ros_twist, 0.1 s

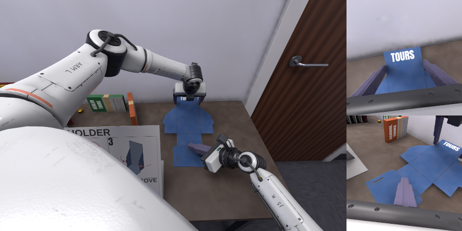R 471 234 779, 9 82 -56, 99 -11 0, 0. L 656 396 819, 37 31 -87, 63 -78 0, 111. Base. Head 40 45. Camera 132 52 1342, 54 45 -71, 64 -77 0

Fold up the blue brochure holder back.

right_twist: {linear: {x: 0.000, y: 0.000, z: 0.000}, angular: {x: 0.00, y: 0.00, z: 0.00}}
right_gripper: {position: 0.000}
left_twist: {linear: {x: -0.053, y: -0.050, z: 0.128}, angular: {x: 0.54, y: -0.66, z: -0.02}}
left_gripper: {position: 0.097}
cmd_vel: {linear: {x: 0.000, y: 0.000}, angular: {z: 0.00}}
head: {pan: 0.00, tilt: 0.00}
